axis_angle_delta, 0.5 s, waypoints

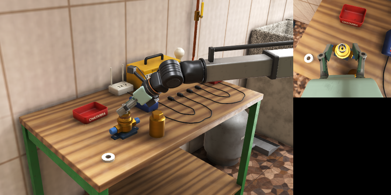R 710 765 108, 68 26 -69, 36 -93 0, 60. Camera -34 1407 602, 64 -64 -42, -70 -71 2

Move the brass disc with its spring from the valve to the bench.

position: 0.0 0.0 -0.6; rotation: -0.17 0.95 -0.25 0.3; gripper: 2.0
